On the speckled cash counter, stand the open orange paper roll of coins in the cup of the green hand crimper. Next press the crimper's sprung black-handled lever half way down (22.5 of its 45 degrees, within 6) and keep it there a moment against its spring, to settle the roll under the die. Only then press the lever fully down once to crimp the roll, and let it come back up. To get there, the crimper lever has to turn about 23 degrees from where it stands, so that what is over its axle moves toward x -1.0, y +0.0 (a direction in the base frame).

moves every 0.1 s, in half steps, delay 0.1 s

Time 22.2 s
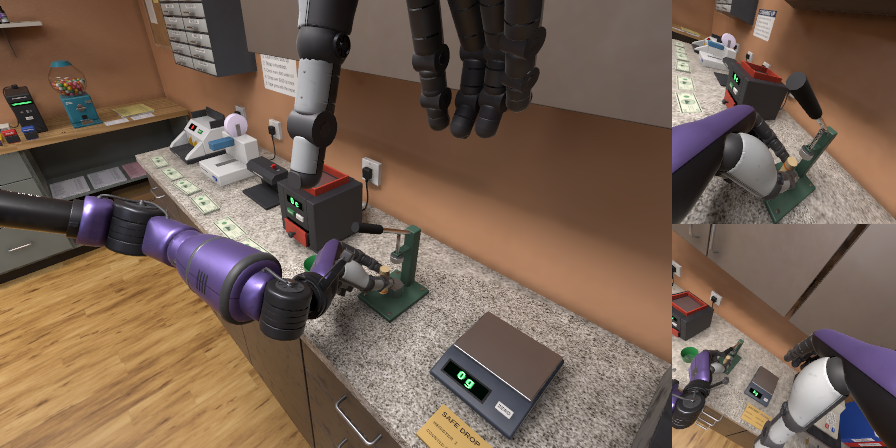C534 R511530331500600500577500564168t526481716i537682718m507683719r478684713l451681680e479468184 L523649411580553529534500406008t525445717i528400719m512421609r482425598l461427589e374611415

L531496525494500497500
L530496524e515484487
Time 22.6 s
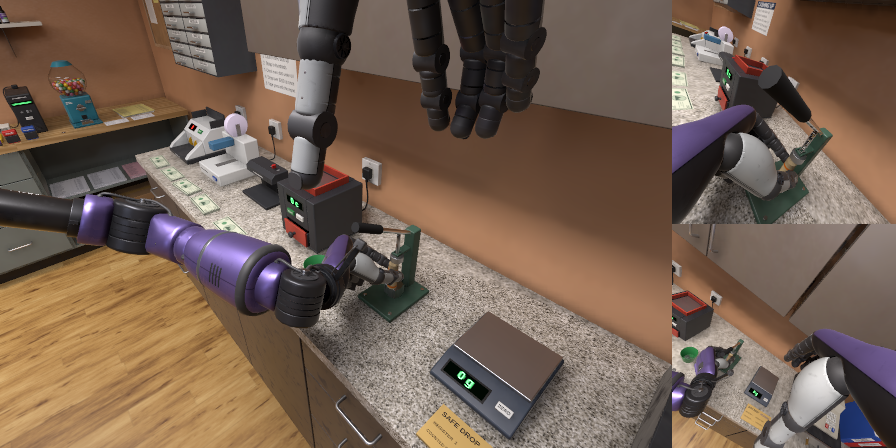C534 R511530331500600500577500564168t526481716i537682718m507683719r478684713l451681680e479468183 L530649416580553527534496406008t525445717i528400719m512421609r482425598l461427589e376609414

L506496506
hold
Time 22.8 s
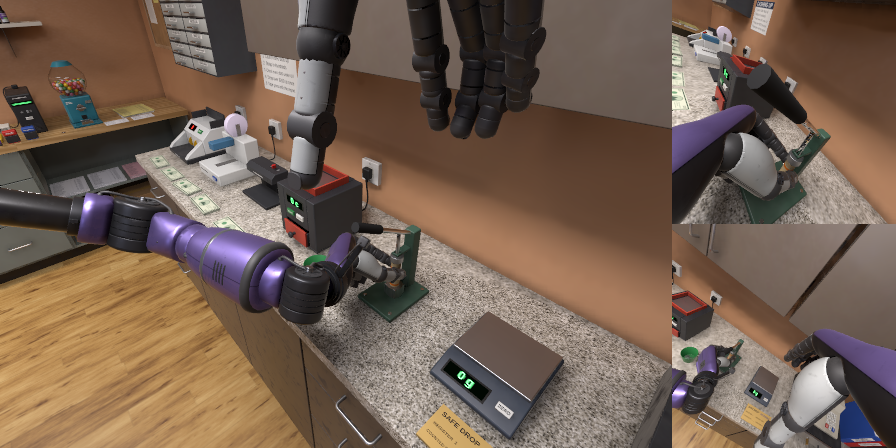C534 R511530331500600500577500564168t526481716i537682718m507683719r478684713l451681680e479468183 L531648417580553527534497406008t525445717i528400719m512421609r482425598l461427589e377608414

hold
hold
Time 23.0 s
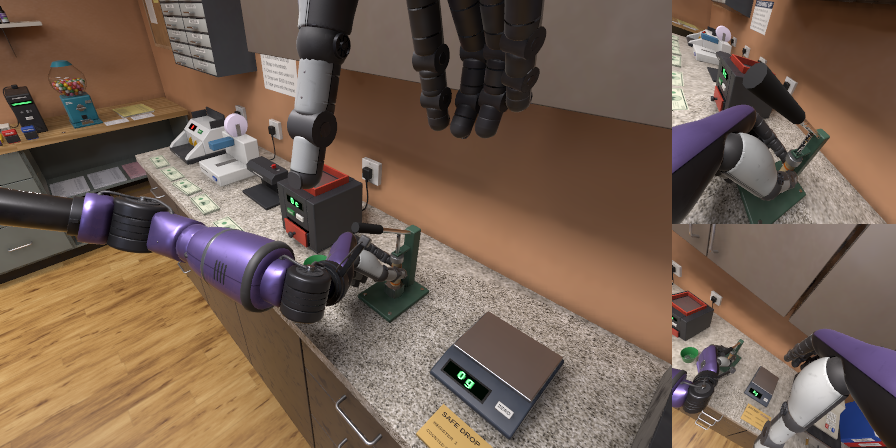C534 R511530331500600500577500564168t526481716i537682718m507683719r478684713l451681680e479468183 L532648418580553527534497406008t525445717i528400719m512421609r482425598l461427589e377608413

hold
hold
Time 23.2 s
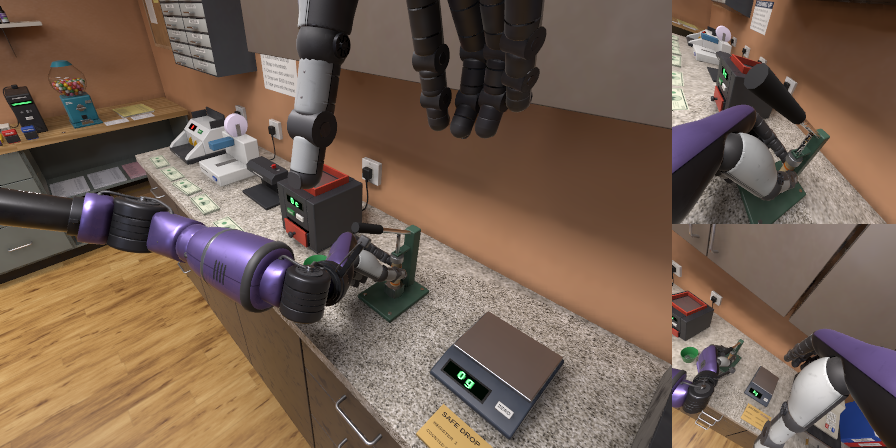C534 R511530331500600500577500564168t526481716i537682718m507683719r478684713l451681680e479468183 L532648418581553527534497406008t525445717i528400719m512421609r482425598l461427589e377608414

L496498499
L494498497
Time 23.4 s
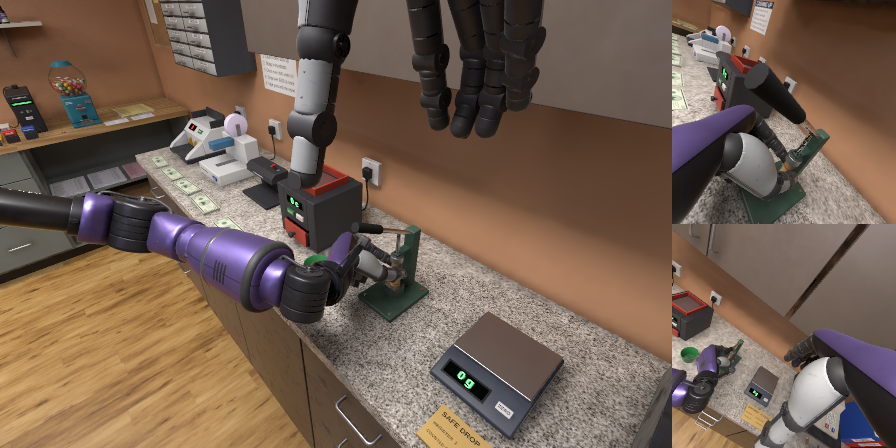C534 R511530331500600500577500564168t526481716i537682718m507683719r478684713l451681680e479468183 L532648418581553527534497406008t525445717i528400719m512421609r482425598l461427589e377608414

L494502497
L496506499
